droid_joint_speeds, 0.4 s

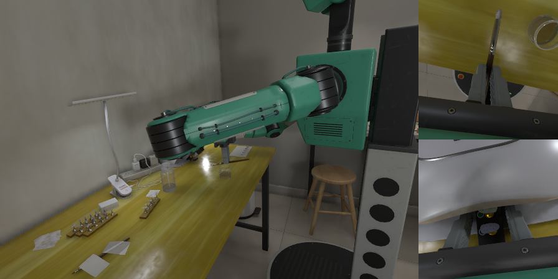R joints 50 5 -59 68 9 -64 52, 781 16 774, 70 5 -71, 8 -100 1, 45. L joints 75 52 -86 132 81 -90 93, 403 194 881, -6 -1 -100, 24 -97 0, 7. Torso joints 602. Base. Camera -62 921 1234, 57 -77 -29, -81 -58 -7

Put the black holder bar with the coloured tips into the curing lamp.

[-0.15, 0.11, -0.03, 0.32, -0.24, -0.04, 0.17, 0.59, 0.00, 0.00, 0.00, 0.00, 0.00, 0.00, 0.00, 1.00, 0.000, 0.000, 0.000, 0.000]
